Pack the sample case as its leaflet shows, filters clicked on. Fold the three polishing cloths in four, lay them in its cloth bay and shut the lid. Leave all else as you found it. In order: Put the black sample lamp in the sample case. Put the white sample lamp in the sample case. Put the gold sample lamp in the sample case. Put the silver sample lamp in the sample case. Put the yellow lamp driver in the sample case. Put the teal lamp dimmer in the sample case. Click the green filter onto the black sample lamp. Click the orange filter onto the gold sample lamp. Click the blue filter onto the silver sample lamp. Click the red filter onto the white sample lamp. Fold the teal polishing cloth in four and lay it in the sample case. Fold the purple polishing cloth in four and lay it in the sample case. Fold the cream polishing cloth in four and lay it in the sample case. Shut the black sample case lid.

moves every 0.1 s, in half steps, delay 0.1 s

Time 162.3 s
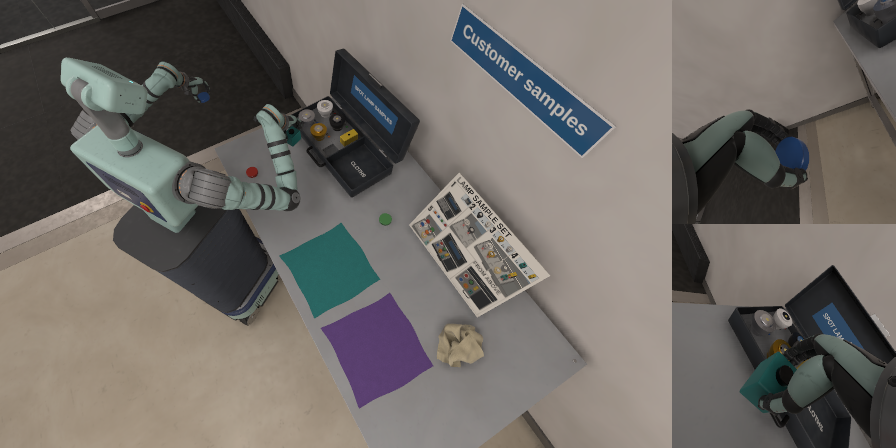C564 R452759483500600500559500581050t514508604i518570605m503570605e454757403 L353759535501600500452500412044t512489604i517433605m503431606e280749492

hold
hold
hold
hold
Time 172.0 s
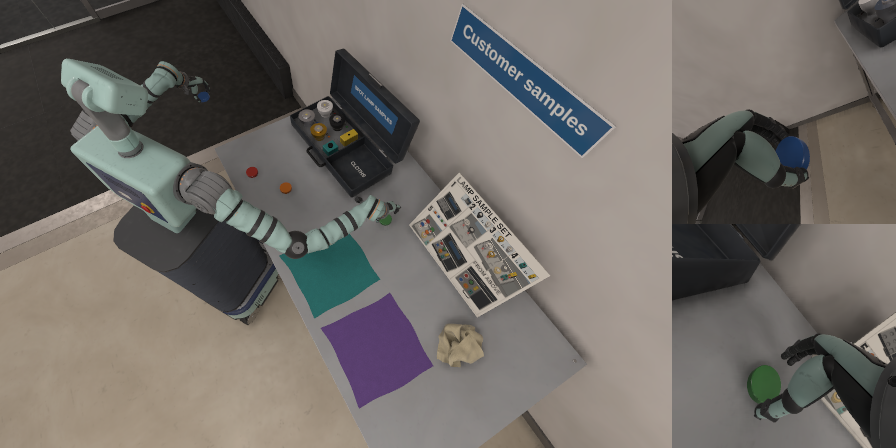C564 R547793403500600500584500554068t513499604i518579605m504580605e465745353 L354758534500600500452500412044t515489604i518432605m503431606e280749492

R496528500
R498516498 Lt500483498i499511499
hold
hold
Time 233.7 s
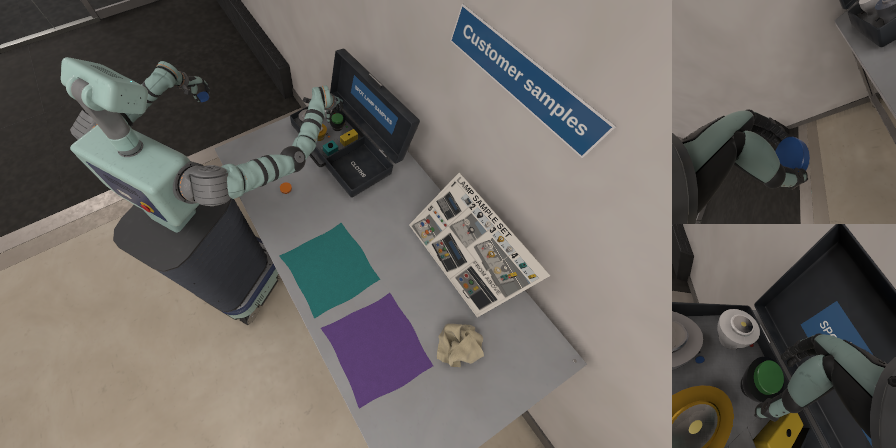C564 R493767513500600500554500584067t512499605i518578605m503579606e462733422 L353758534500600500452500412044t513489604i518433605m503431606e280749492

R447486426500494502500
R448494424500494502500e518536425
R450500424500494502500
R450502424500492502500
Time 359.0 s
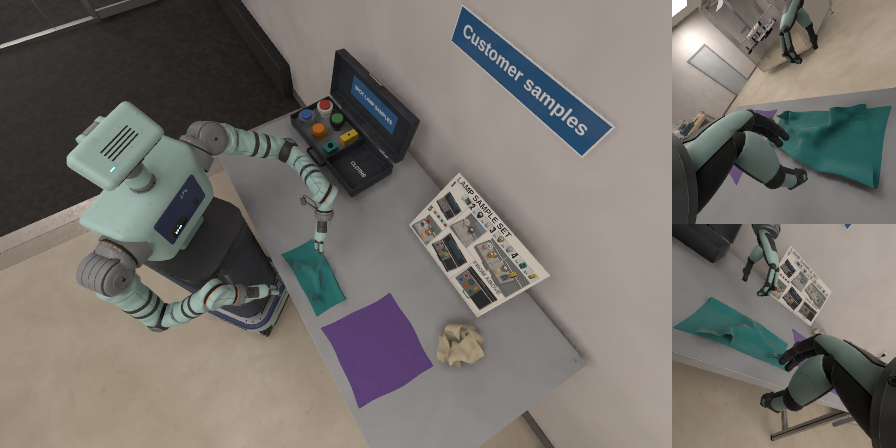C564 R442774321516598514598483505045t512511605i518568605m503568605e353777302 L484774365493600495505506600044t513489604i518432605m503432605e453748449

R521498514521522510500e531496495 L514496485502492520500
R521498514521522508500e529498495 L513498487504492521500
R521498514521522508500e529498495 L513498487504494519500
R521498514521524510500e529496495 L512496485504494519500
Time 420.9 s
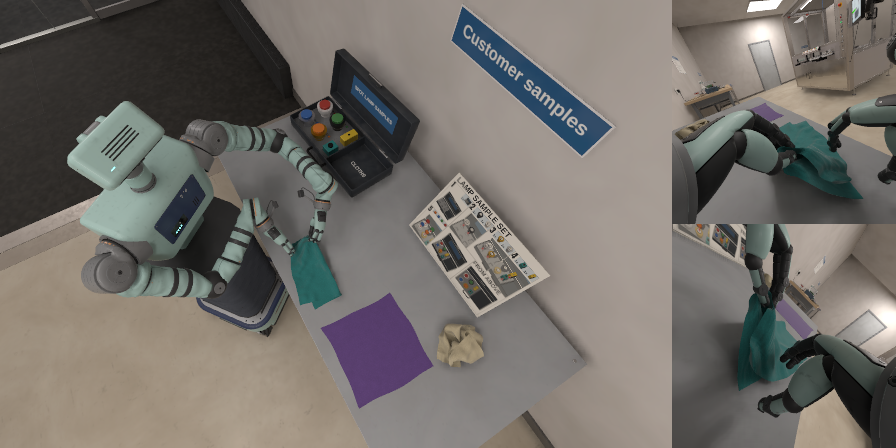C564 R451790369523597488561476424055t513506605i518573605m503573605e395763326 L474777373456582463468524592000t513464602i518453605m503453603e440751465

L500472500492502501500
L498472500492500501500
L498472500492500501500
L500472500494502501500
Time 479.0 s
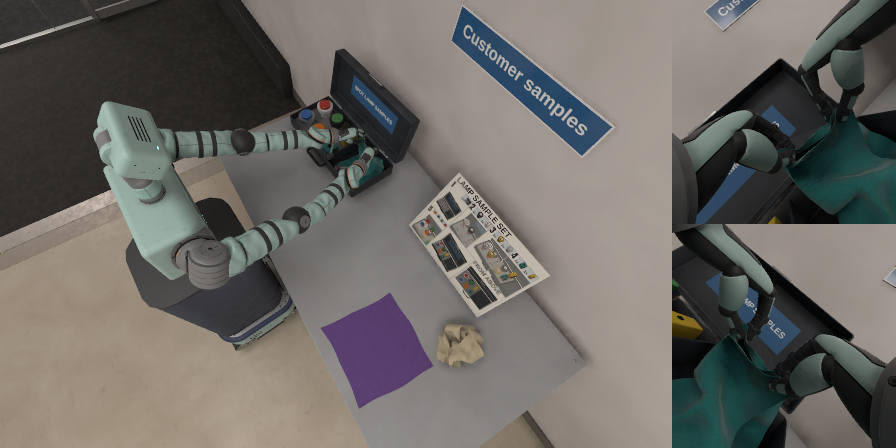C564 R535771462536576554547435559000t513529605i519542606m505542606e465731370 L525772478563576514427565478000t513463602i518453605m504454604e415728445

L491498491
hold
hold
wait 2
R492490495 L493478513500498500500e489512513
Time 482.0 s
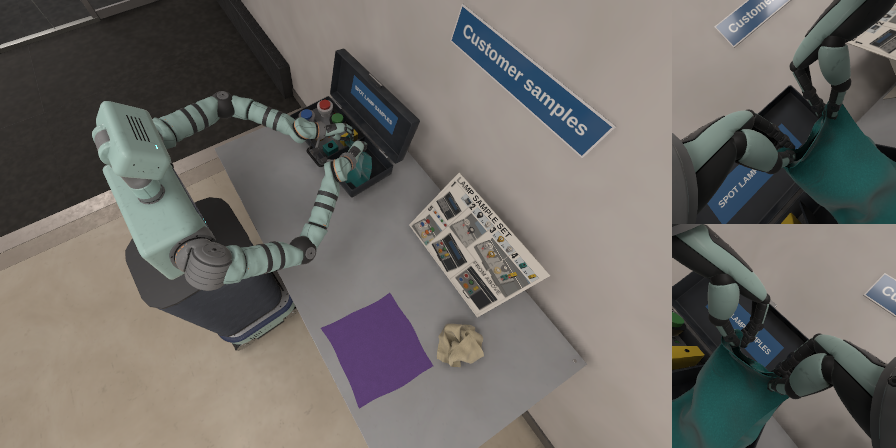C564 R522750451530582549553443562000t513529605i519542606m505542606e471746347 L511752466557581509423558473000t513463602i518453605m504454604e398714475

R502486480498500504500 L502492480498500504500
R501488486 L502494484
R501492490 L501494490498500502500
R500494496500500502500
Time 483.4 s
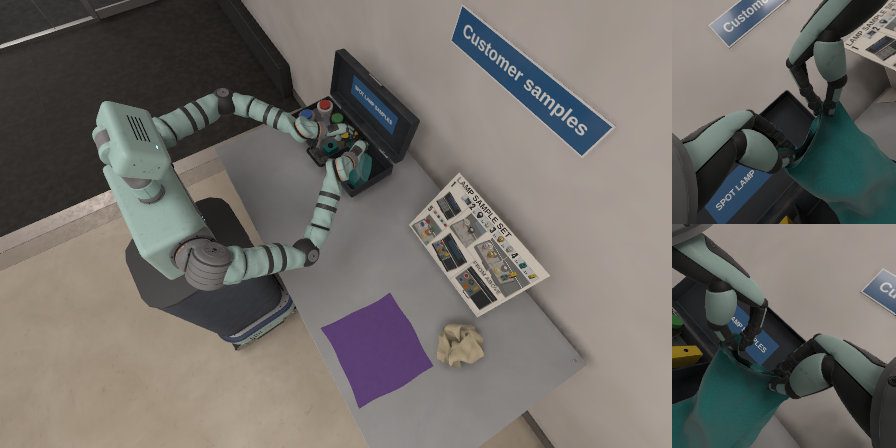C564 R522745447526584547556447564000t513529605i519542606m505542606e473744346 L512748462554584507420553472000t513463602i518453605m504454604e400709475

R492474497496500504500 L492474497497500506500e502468502
R490474497498500504500 L490474499498500504500e500474504
R488474499498500504500 L490476497498500504500
R490474499496498504500 L490474495497500506500
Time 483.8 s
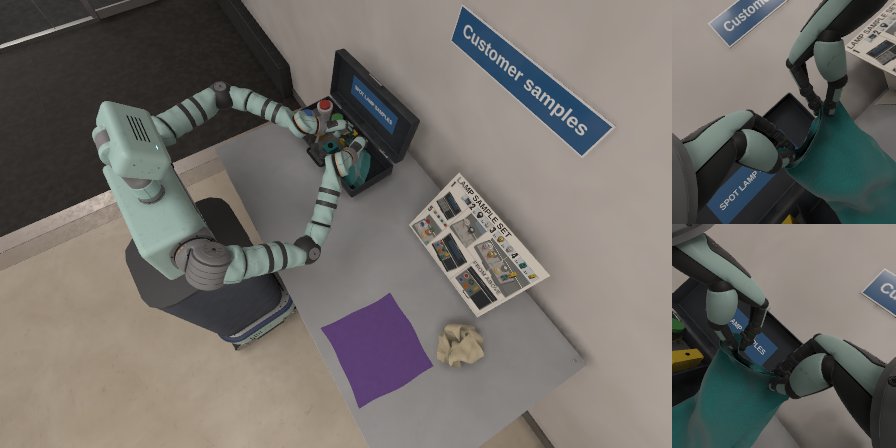C564 R521740447524586545557450565000t513529605i518542605m505542606e474741347 L511743462551586505418550471000t513463602i518453605m504454604e399703476

R490474497495498506500e512480503 L488476497497500506500
R488474495497500506500 L488476497498500504500
R486474497497500506500 L488476495497500506500
R486474497495500506500 L486472495497500506500
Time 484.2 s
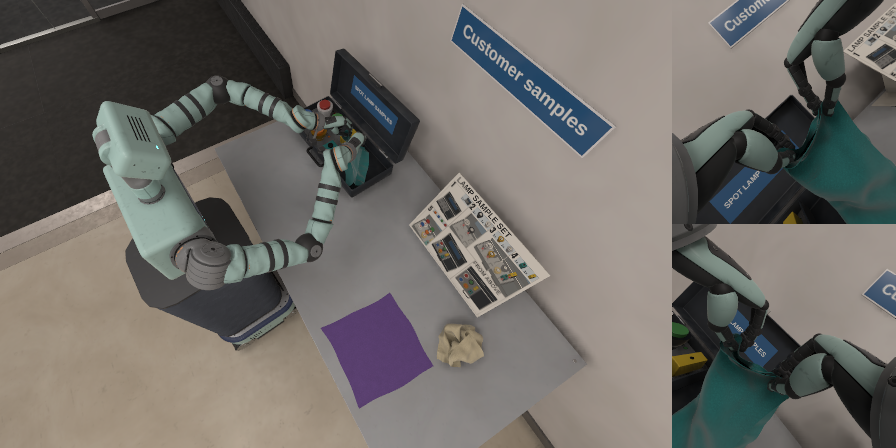C564 R519735446520588542559455567000t513529605i518542605m505542606e476738348 L508739461547588503416546470000t513463602i518453605m504454604e398698477

R485474494495500506500 L484474496495500506500
R485474494497500506500 L485474494495502506500
R485476492497500506500 L483478492495500506500
R483482490495500506500 L483482492497500506500
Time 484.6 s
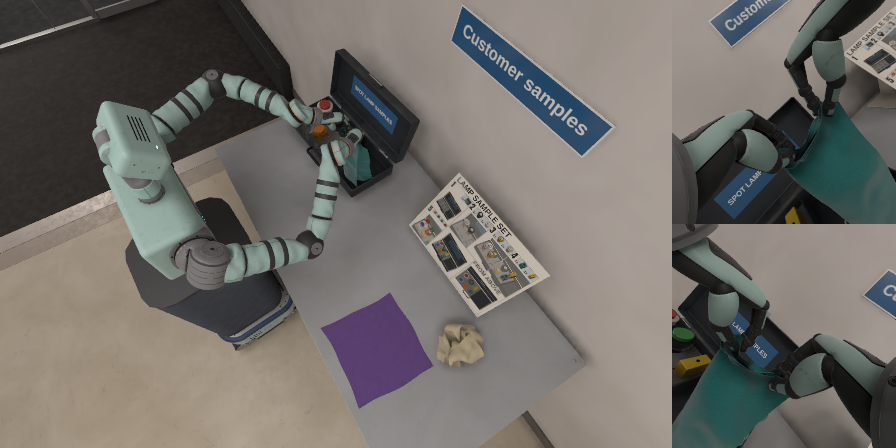C564 R516730445516590540561459568000t513529605i518542605m505542606e476736349 L505734460544590500415541468000t513463602i518453605m504454604e397693478

R483486490495500506500 L483486490497500506500
R485490488496500504500 L485490488495500506500
R485494486498500504500 L485494486495500506500e500486498
R483496486498500504500 L483498486497500506500e498490500
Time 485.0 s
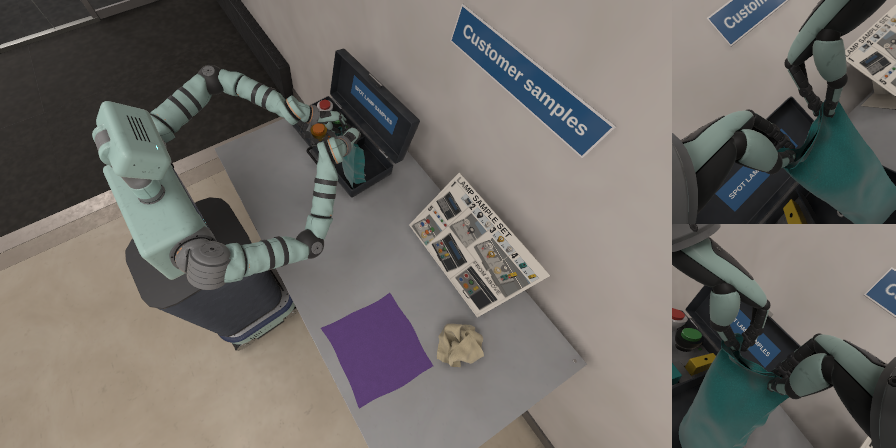C564 R512729443513592537562463569000t513529605i518542605m505542606e477736349 L502732458540592498413537467000t513463602i518453605m504454604e395690479

R484498484497500506500 L481498486498500504500e496492502
R484498484497500506500 L482498484498500504500
R482498484496500504500 L482498484497500506500
R480498482496500504500 L480500482497500506500
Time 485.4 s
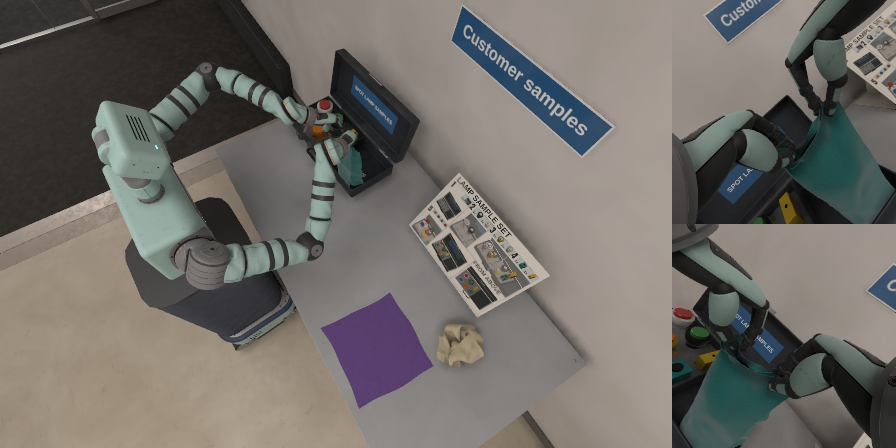C564 R509729440510593535563467570000t513529605i518542605m505542606e476737347 L498733455536593496412533467000t513463602i518453605m504454604e394688479

R480498482498500504500 L480500482498500504500
R482500484497500506500 L482502484498500504500
R484500484 L483502486498500504500
R487498489498500502500 L489500489
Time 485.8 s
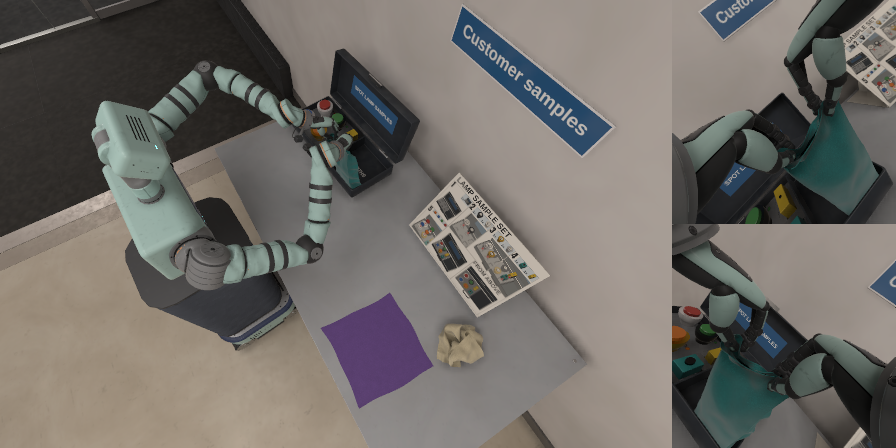C564 R505730436507594534564470570000t513529605i518542605m505542606e476739346 L495734452534594494411530466000t513463602i518453605m504454604e393687480

R491498493498500502500 L493500491498500502500
L494498495
hold
hold
hold
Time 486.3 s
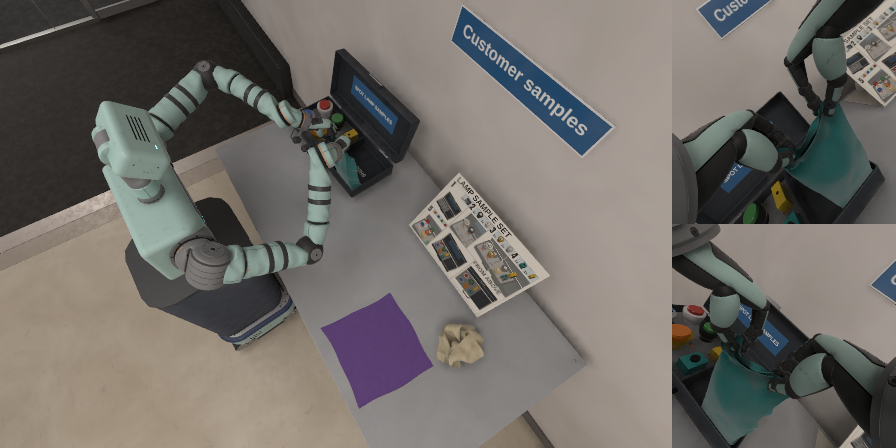C564 R504730435506594533565471571000t513529605i518542605m505542606e476739345 L494734450533594493411529466000t513463602i518453605m504454604e393687480

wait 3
Le505486494
Le505462488
Le508448483
Le511444475
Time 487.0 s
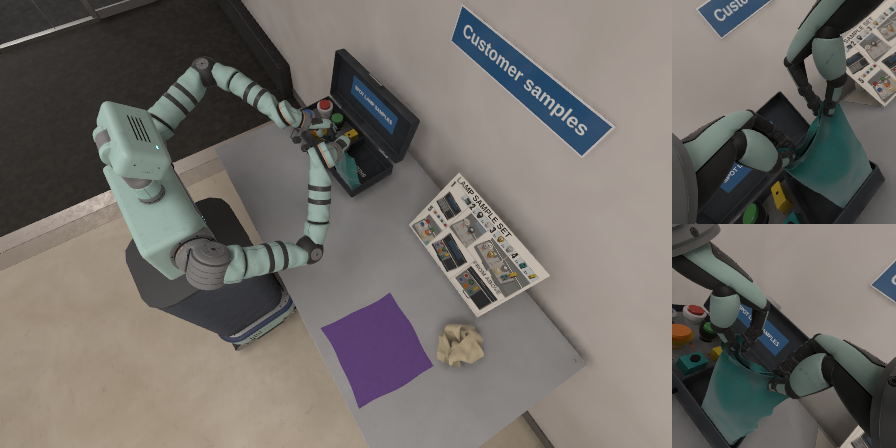C564 R504730436506594533565471571000t513529605i518542605m505542606e476739346 L494734451533594493411529466000t513463602i518453605m504454604e394680478

Le509444473
R498502498 L496500500502500500500e508464479
R498504500502500498500 L498504500502500498500e505492492
R500510502502500496500 L500508502502500498500
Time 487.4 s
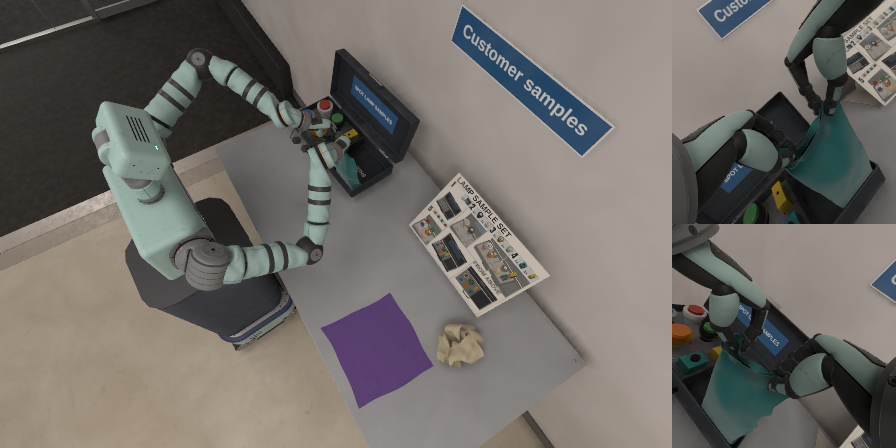C564 R504730435507594533565471570000t513529605i518542605m505542606e476740345 L494734451534594494411530466000t513463602i518453605m504454604e395673474

R502516502502500496500 L502514504502500496500
R502518502505500494500 L502516504503500494500
R504516504505500494500 L504518504505500494500
R506516505505500494500 L506518505505500492500
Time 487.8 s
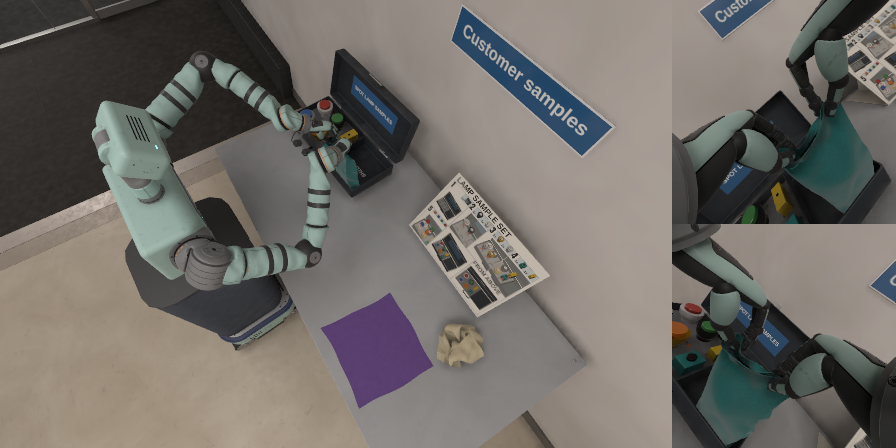C564 R505735437510593536563466570000t513529605i518542605m505542606e474742343 L495738452537593496412534467000t513463602i518453605m504454604e396677475

R508518505507500491500 L508516505505500490500
R510516505507500491500 L509516507507500491500
R512516505505500490500 L509516507507500491500
R511514507505500490500 L511514507505500492500
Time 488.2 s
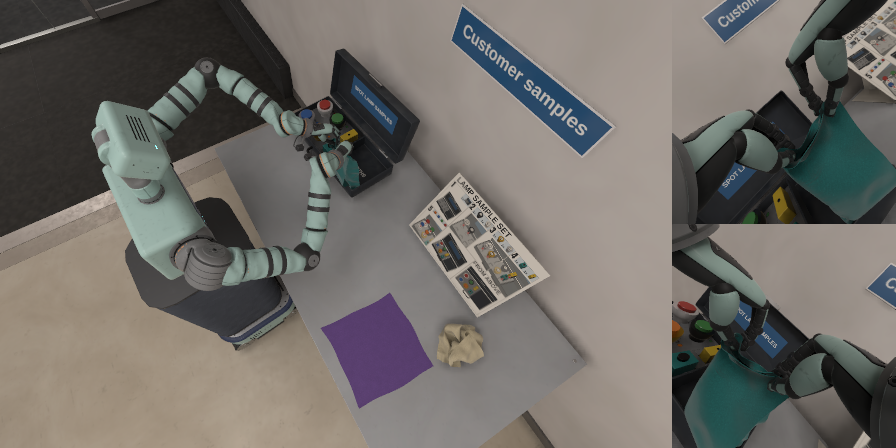C564 R508739438516590540561459568000t513529605i518542605m505542606e473745342 L498742454543590500414541469000t513463602i518453605m504454604e397684477

R511512509505500494500 L511514509505500494500
R513512509504500496500 L511514509505500494500
R513512507504500496500 L513512509503500494500
R513512507502500496500 L513512509502500496500
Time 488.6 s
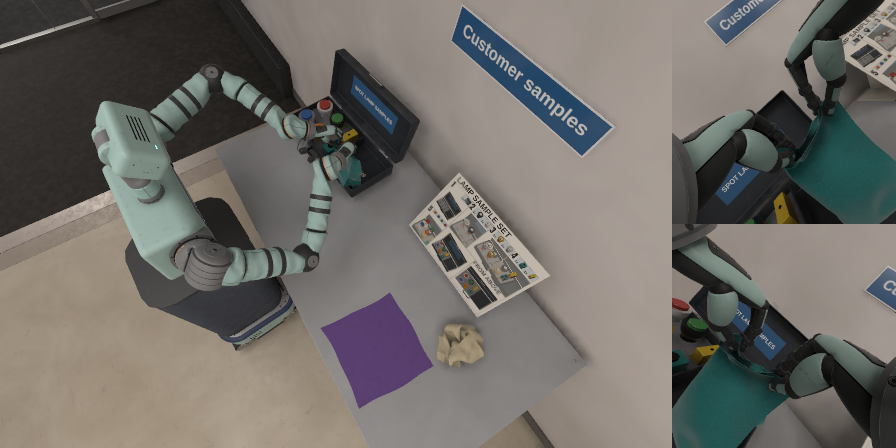C564 R511742441519588543559455567000t513529605i518542605m505542606e472746341 L501746456546589503416545470000t513463602i518453605m504454604e398690476

R513510509503500494500 L513510509502500496500e513514491
R513510509503500494500 L513510509503500494500
R513512507503500494500 L513510507503500494500
R513510507505500494500 L513512509505500494500
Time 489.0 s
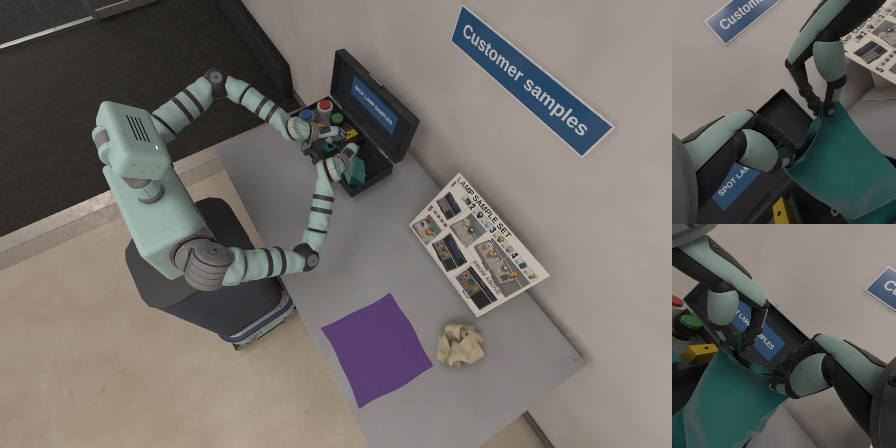C564 R515746443522587544558452566000t513529605i518542605m505542606e472746342 L505749458549587504417548471000t513463602i518453605m504454604e400693475

R513510507505500494500 L513512509505500494500
R513512509505500494500 L513510509503500494500
R513512509 L513512509503500494500
R513512509503500494500 L513512509505500494500
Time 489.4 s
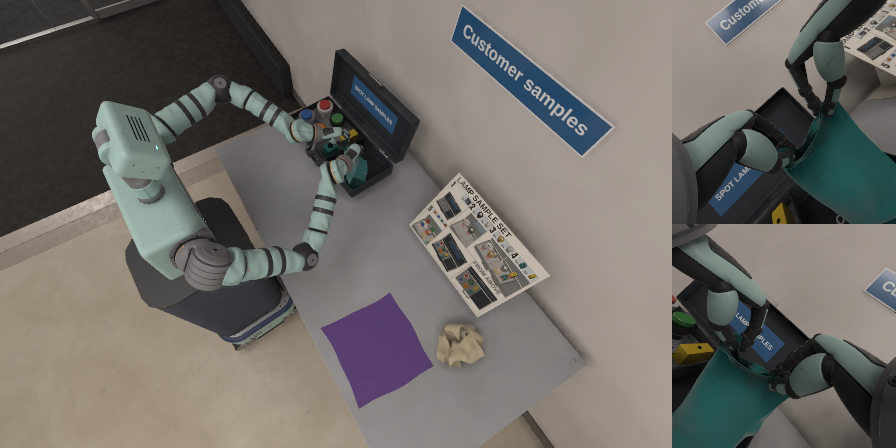C564 R519749446525585547556448564000t513529605i518542605m505542606e472746343 L508752461553585506419552472000t513463602i518453605m504454604e401699474

R513510509505500494500 L513512509505500494500
R513510507505500494500 L513512507505500494500
R513512507503500494500 L513512507503500494500
R513512507503500494500 L513510507503500494500
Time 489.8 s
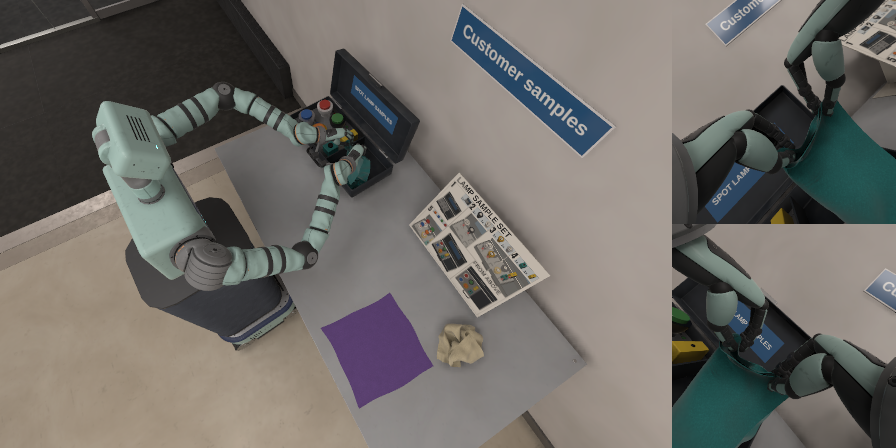C564 R522752448529582549554444563000t513529605i518542605m505542606e471746344 L512756463556583509421556474000t513463602i518453605m504454604e403704473

R511510507505500494500 L511512509505498494500
R511512509505500494500 L511512509505500494500
R513512509 L513512509503500494500
R513510509502500496500 L513512509
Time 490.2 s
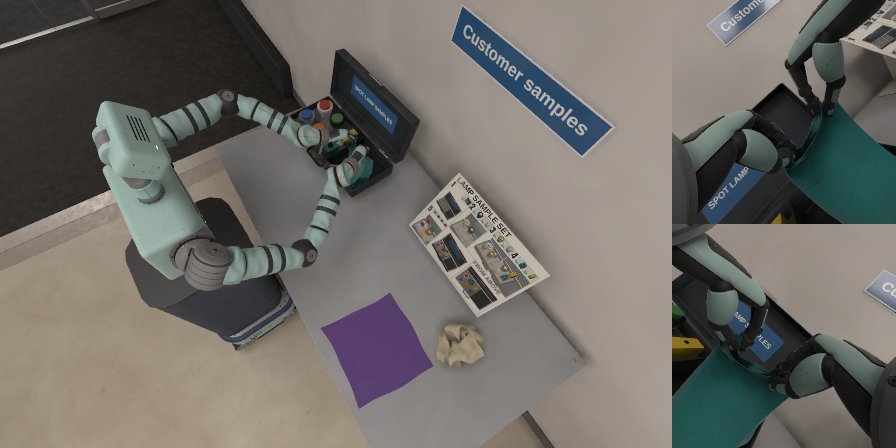C564 R525755450532580551552441562000t513529605i518542605m505542606e471746346 L515759465559580511424560475000t513463602i518453605m504454604e404710470

R513512507 L513512509502500496500
R513512507502502498500 L513510509e514518479
R513512509502502498500 L513510509502500496500e514518477
R513512509502500496500 L513512507
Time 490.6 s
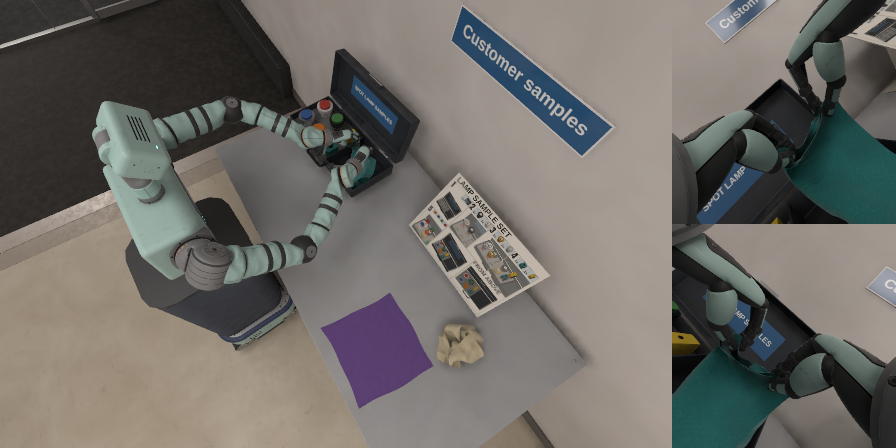C564 R529759453533579552551439560000t513529605i518542605m505542606e470744349 L519762468561579512425562476000t513463602i518453605m504454604e407714466

R513512507 L511512509502500498500
R511512507502500498500 L511512507502500496500
R511512507502500496500 L511512507
R511514507 L509514507502498496500
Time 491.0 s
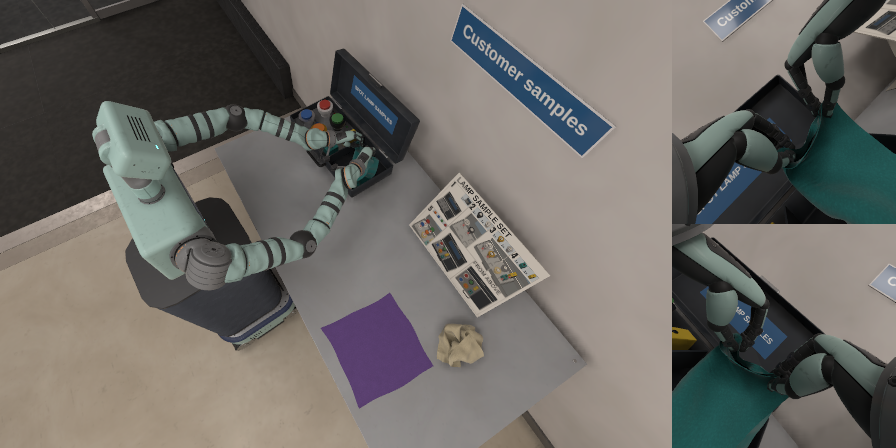C564 R532763455535577553549437560000t513529605i518542605m505542606e470742353 L522766470562577512426563477000t513463602i518453605m504454604e409719461

R509514507500500498500 L507514507
R508514505500500498500 L510512505502500496500
R508516505 L508512505
R506514505 L506512503500500498500
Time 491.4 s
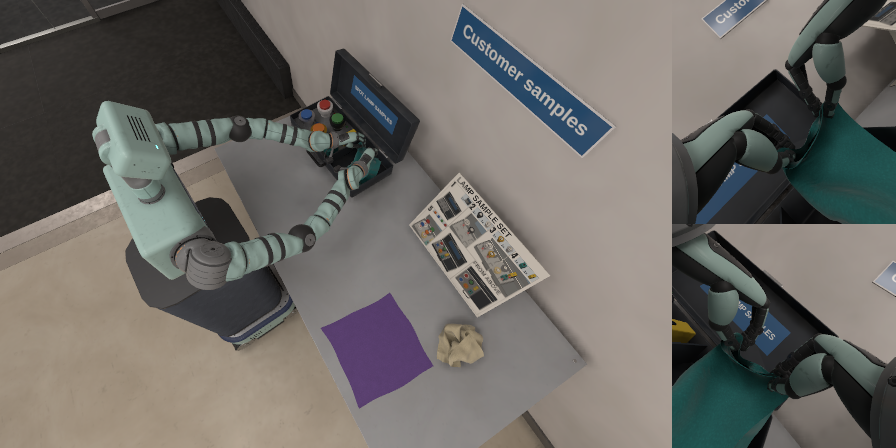C564 R535767457536577553549436559000t513529605i518542605m505542606e469739357 L525770472564576514427565477000t513463602i518453605m504454604e412725453

R502512502 L500512502e526516428
R500508498 L492510499502500502500e520508446
R498504498 L490502497
L490498499500498500500
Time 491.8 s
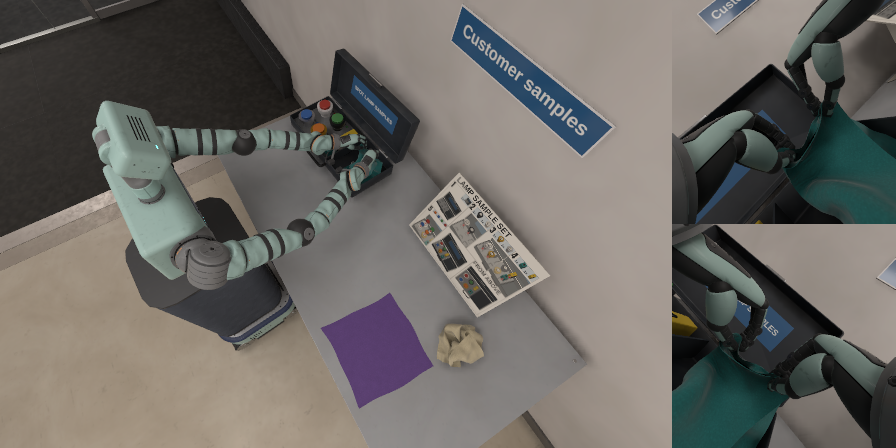C564 R536770457536577554549436559000t513529605i518542605m505542606e468737360 L526773472563576514427564478000t513463602i518453605m504454604e416728443

R496498500
hold
L494494497
hold
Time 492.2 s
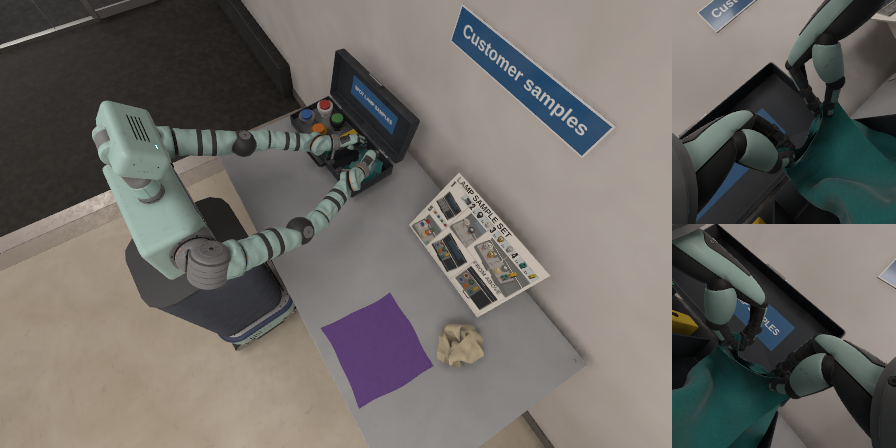C564 R536770458536577553549436560000t513529605i518542605m505542606e468737361 L526773473563576514427565477000t513463602i518453605m504454604e416728442

hold
hold
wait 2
R492494497
L492494499
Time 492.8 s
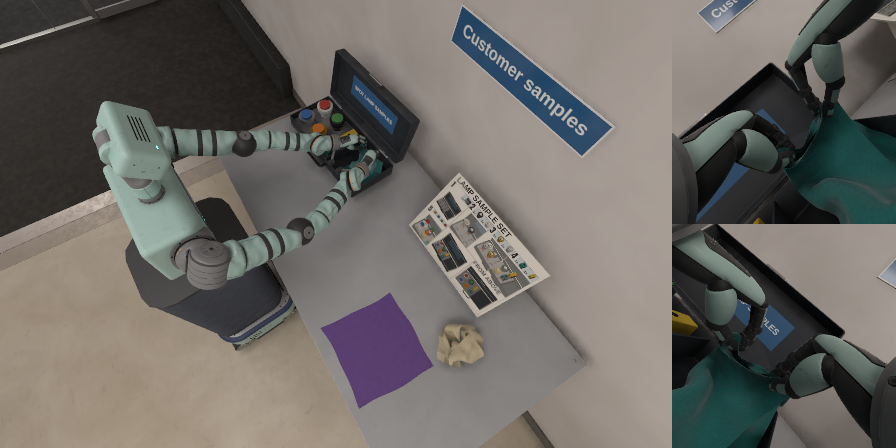C564 R536770458536577553549436560000t513529605i518542605m505542606e468738360 L526773473563576514427565477000t513463602i518453605m504454604e416728442

hold
hold
R496492498502500498500 L492492497
R496488498 L494488497
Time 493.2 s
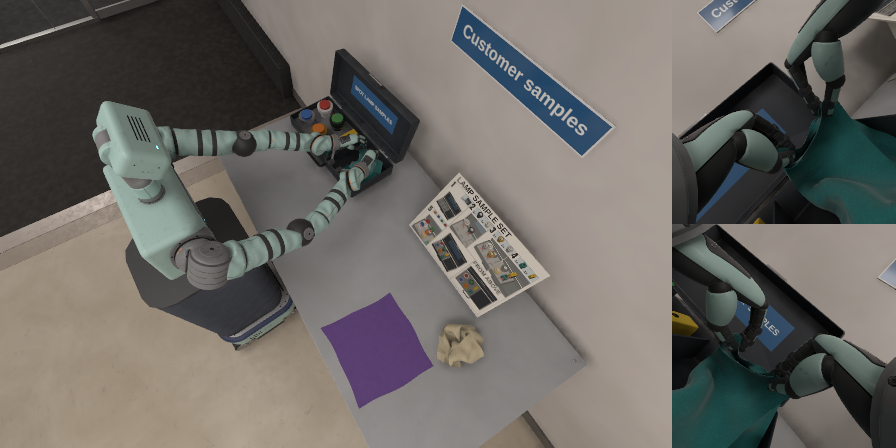C564 R536769458536576554548435559000t513529605i518542605m505542606e468738360 L526773473563576514427565477000t513463602i518453605m504454604e416728442

R498484500 L494484499e494498517
R498480500500500498500 L494478499502500498500e488498533
R498478500502500496500 L496472500502502496500e488498533
R498478498 L494476499e489498529
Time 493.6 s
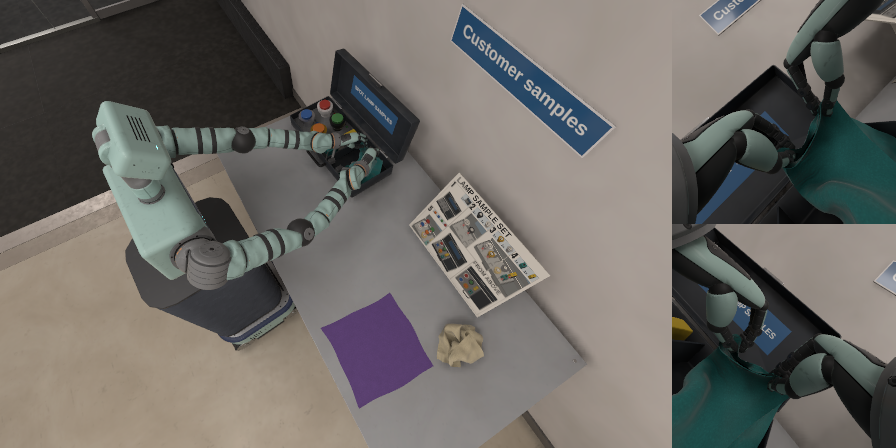C564 R536766458537575555547434558000t513529605i518542605m505542606e469738360 L527770473564575514428566478000t513463602i518453605m504454604e414727447

R498478498 L494476497502500498500
R498476498502500498500 L494474495
R498476498 L494474497500500498500
R498476498 L494474497
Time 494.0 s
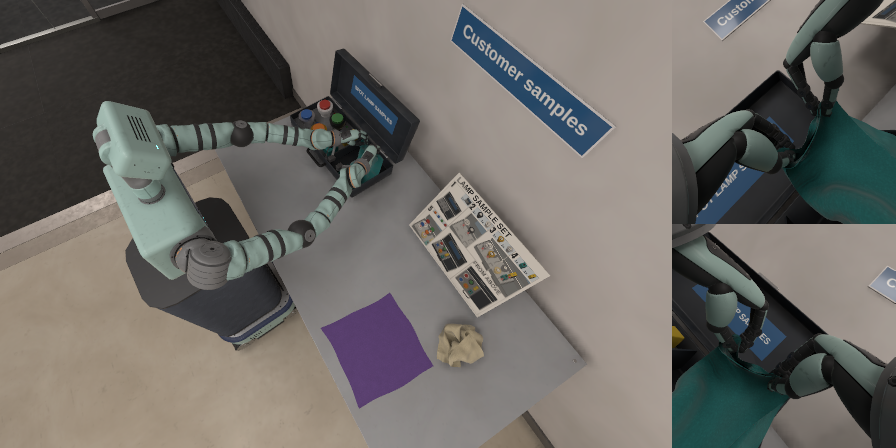C564 R537762458538574555547433558000t513529605i518542605m505542606e470738359 L527766473565575515429567478000t513463602i518453605m504454604e412725453

R498476500 L494472497
R498476500 L496474500
R498476500 L496476500
R498476500 L496474498
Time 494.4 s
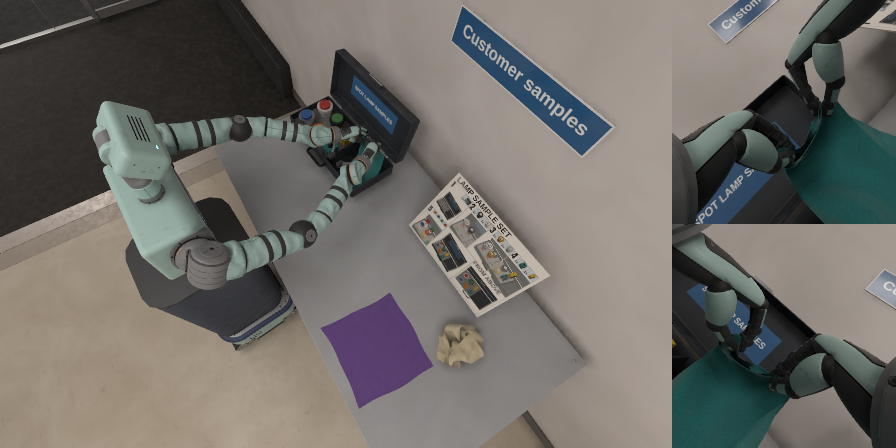C564 R537758458538574555547433558000t513529605i518542605m505542606e471736358 L527761474565574515429567478000t513463602i518453605m504454604e412722456

R498478498 L494476499
R496480498 L494480497
R496486498 L496484498
R496490498 L496488498
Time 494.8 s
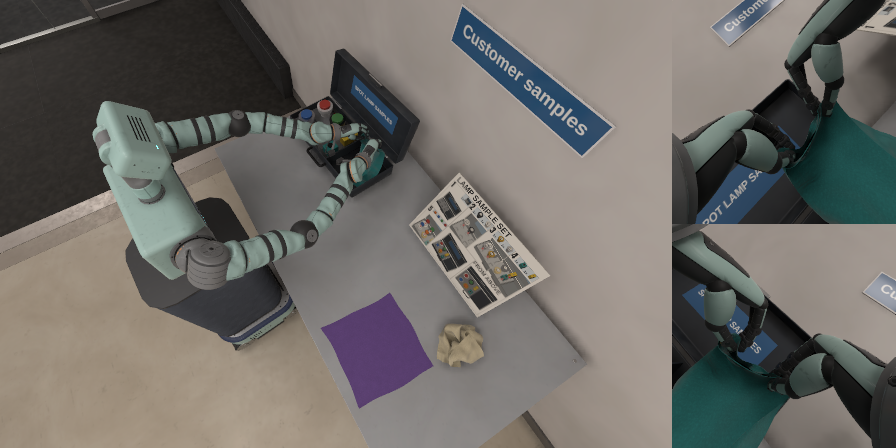C564 R537754458538574555547433558000t513529605i518542605m505542606e472736357 L527758474565574515429567478000t513463602i518453605m504454604e411720458

L496492498
hold
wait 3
L494494497
hold
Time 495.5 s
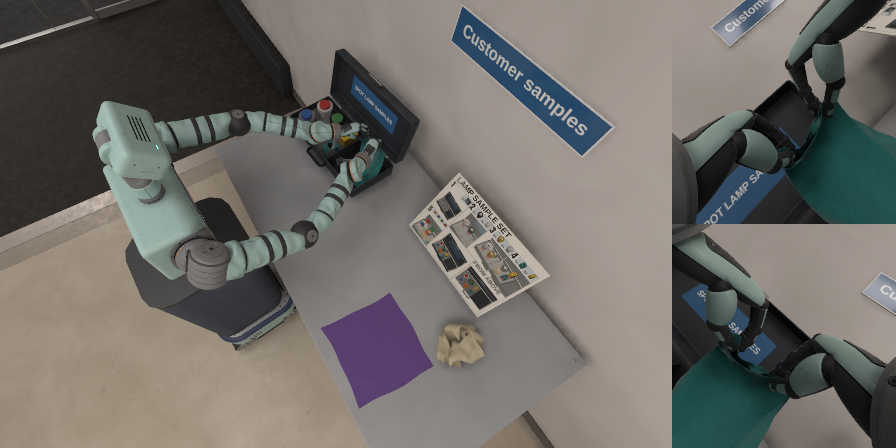C564 R537754458538574555547433558000t513529605i518542605m505542606e472736357 L527758474565574515429567478000t513463602i518453605m504454604e411719458

hold
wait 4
R498498498 L494498497
R496504498 L494504495
R494510497 L494510495
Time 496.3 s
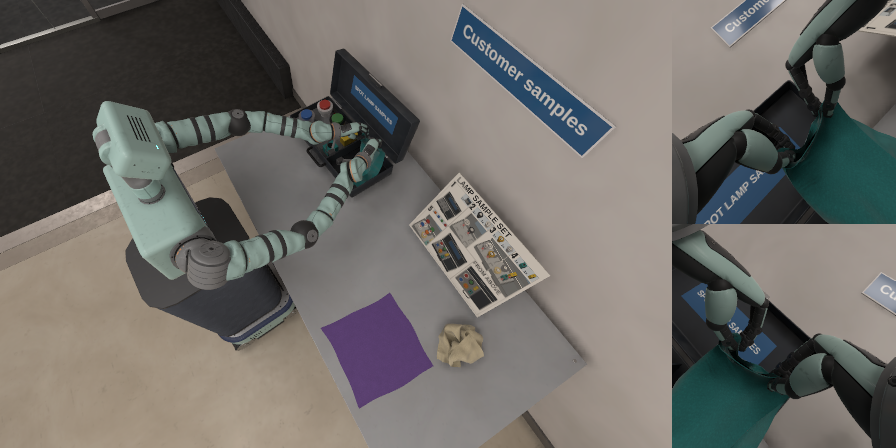C564 R537754458538574555547433558000t513529605i518542605m505542606e472736357 L527758474565574515429567478000t513463602i518453605m504454604e411720458

R494516495498500500500 L492514497500500502500
R494518495 L492518497
R494518495 L492518495
R494518495500500502500 L492518495
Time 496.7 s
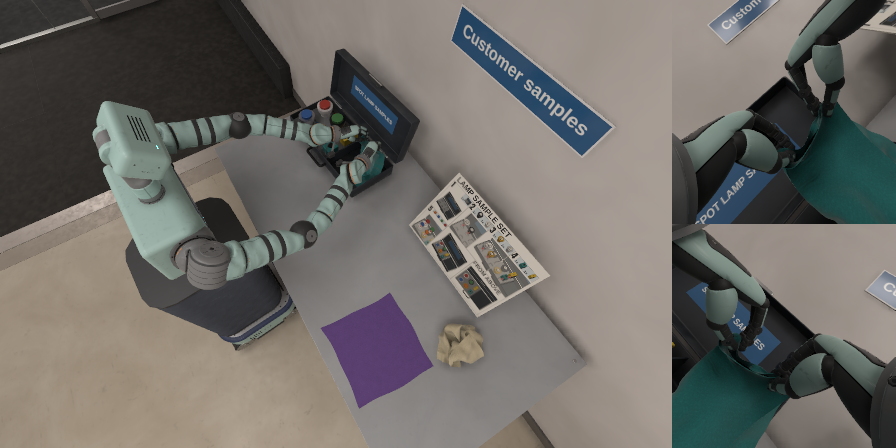C564 R537759458538575555547433558000t513529605i518542605m505542606e471737358 L527762473564575514428566478000t513463602i518453605m504454604e411723456

R492520495498500502500 L490518495
R492520495498500502500 L490518495500500502500
R492518495498500502500 L491518493498500504500
R490518495498500502500 L488518495
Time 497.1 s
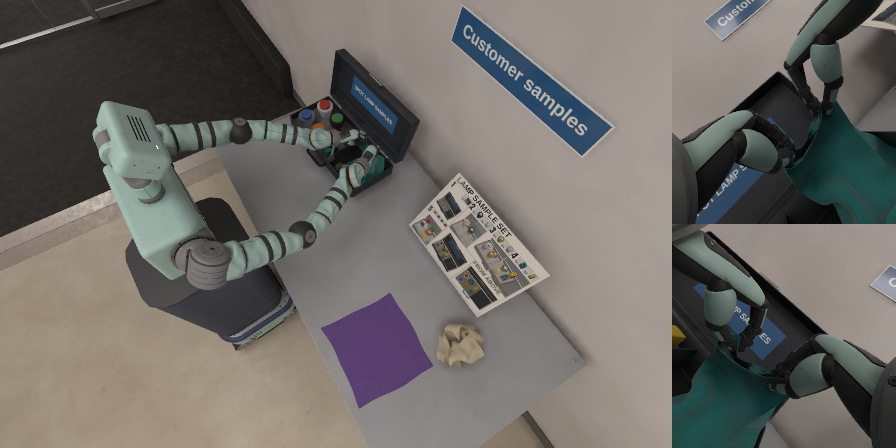C564 R536764458537576554548435559000t513529605i518542605m505542606e470738358 L526768473564576514427565478000t513463602i518453605m504454604e411726453

R491518493498500504500 L488518495498500502500
R491518493 L489516493498500504500
R491518493498500504500 L487514493
R489518493497500506500 L486510495498500504500
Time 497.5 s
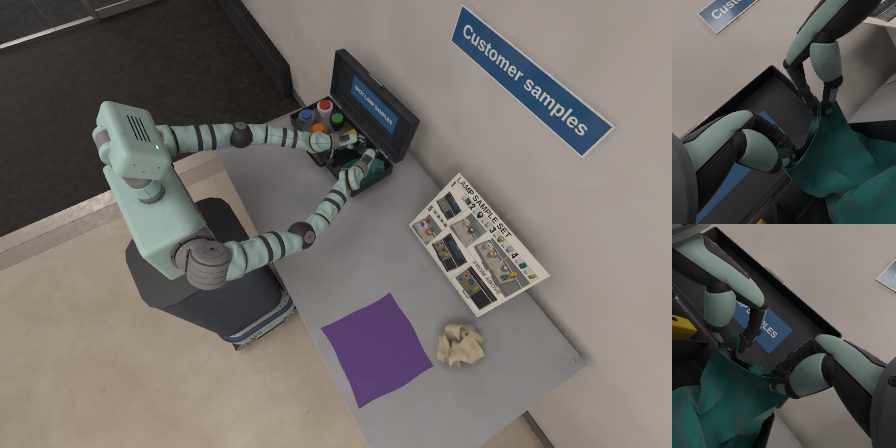C564 R535769457535577553549437560000t513529605i518542605m505542606e469740358 L525773472562578513426563477000t513463602i518453605m504454604e411729452

R487516493495500506500 L485510494495500506500
R487514493495500506500 L485508492495500508500
R485514492495500508500 L483508490495500508500
R485514492495500508500 L483508492495500508500
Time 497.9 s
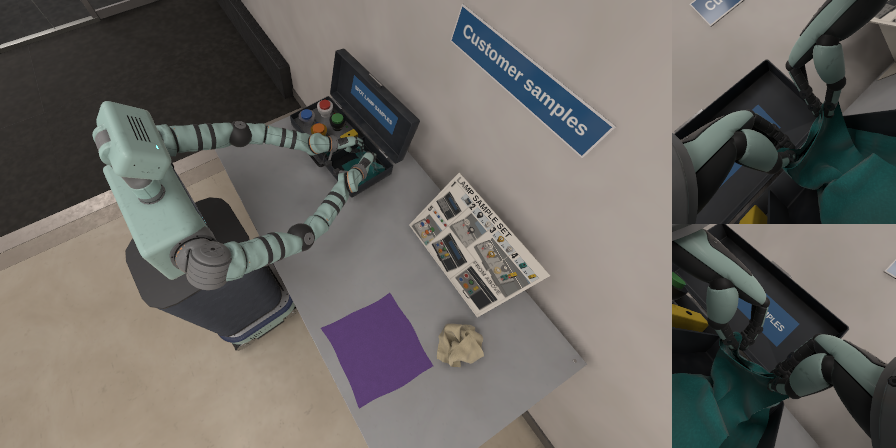C564 R533773455532581550552441562000t513529605i518542605m505542606e469741356 L522776470558581510423559475000t513463602i518453605m504454604e410728455

R485514490495500508500 L483510492495500508500
R485514490495500508500 L485510494495500508500
R485514490495500510500 L485510492495500510500
R485514490493500509500 L485512490493500511500
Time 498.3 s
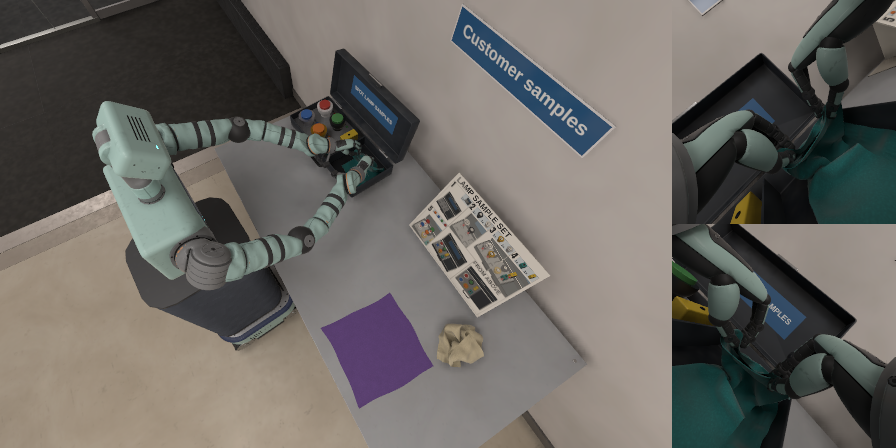C564 R530778454527584547555447564000t513529605i518542605m505542606e469743355 L519779469554584507420553473000t513463602i518453605m504454604e409726458

R485512490493500509500 L483512490493500509500
R485512490493500509500 L483512490493500509500
R483512490493500509500 L483514490493500509500
R483512488495500510500 L485514490495500510500
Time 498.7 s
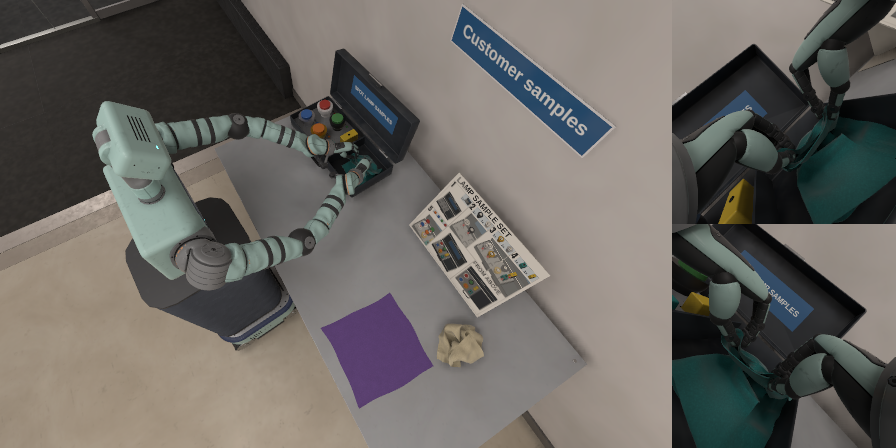C564 R527781452520588542559454566000t513529605i518542605m505542606e469743353 L516783467547588503416546470000t513463602i518453605m504454604e409723459

R483512488495500510500 L485514490495500512500
R485514490493500509500 L483512488493500511500
R485514490493498511500 L483512490493500511500
R485512490493498511500 L485514490493500511500
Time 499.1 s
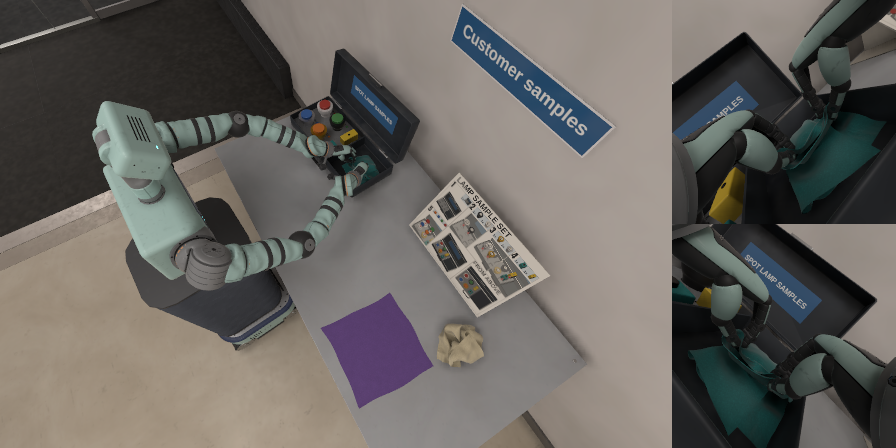C564 R524785450514591538562462568000t513529605i518542605m505542606e469744352 L513787465540592498413538468000t513463602i518453605m504454604e410720459

R485512490493500509500 L485514490493500511500
R487510491493500509500 L485510492493500509500
R489508493493500509500 L485508494495500508500
R491504493495500506500 L488504495497500506500
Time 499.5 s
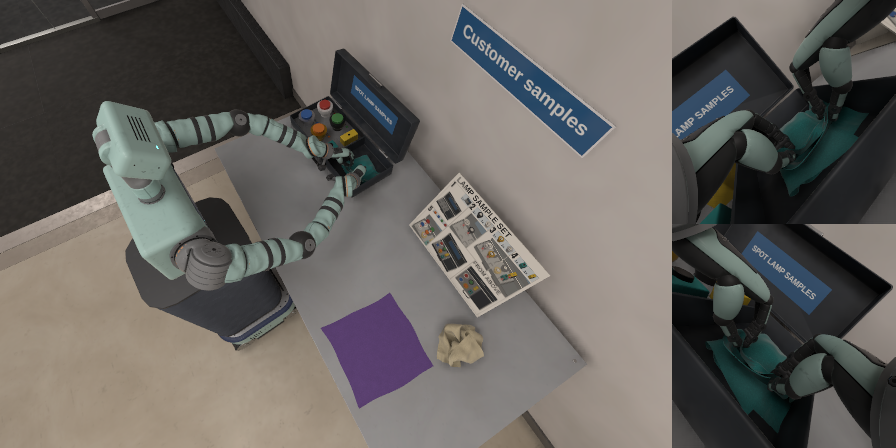C564 R521789448506594533565471571000t513529605i518542605m505542606e469744352 L511791463533594493411529466000t513463602i518453605m504454604e412718458

R492502495498500504500 L490502495
L492500497500500502500
hold
hold
